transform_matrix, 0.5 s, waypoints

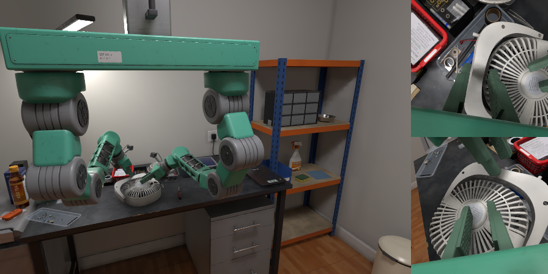R 442 10 87, 30 78 -55, 93 -35 0, 26. L 518 59 95, 31 -34 -89, -89 -43 -14, 30. Base. Camera -688 100 623, 90 -35 -27, -36 -93 0
right matrix: 0.194 0.935 0.297 0.442 0.511 -0.355 0.783 0.010 0.838 0.000 -0.546 0.087; gripper: 0.026
left matrix: 0.338 -0.890 0.305 0.518 -0.834 -0.433 -0.340 0.059 0.435 -0.140 -0.889 0.095; gripper: 0.030
base: 0.000 0.000 0.000

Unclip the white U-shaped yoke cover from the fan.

right matrix: 0.202 0.935 0.292 0.439 0.516 -0.355 0.780 0.009 0.832 -0.007 -0.554 0.076
left matrix: 0.338 -0.890 0.305 0.518 -0.834 -0.433 -0.340 0.059 0.435 -0.139 -0.890 0.089; gripper: 0.031
